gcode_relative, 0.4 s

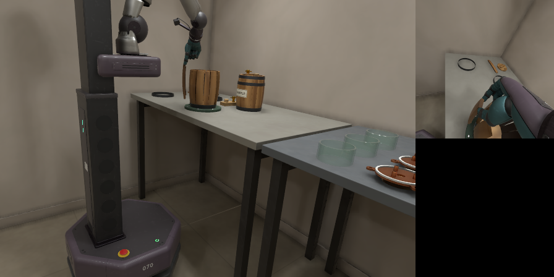R 378 102 1036, -19 21 -96, 64 77 4, 7, tips 15 31 124, 15 62 125, 6 45 63, -11 43 56, -22 42 51. Base. Camera -385 -1122 1073, 58 76 -29, 80 -59 6

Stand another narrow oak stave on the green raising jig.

G91 G1 X13.1 Y-10.9 Z-5.4 A0.0 B0.0 C0.0 S0.0
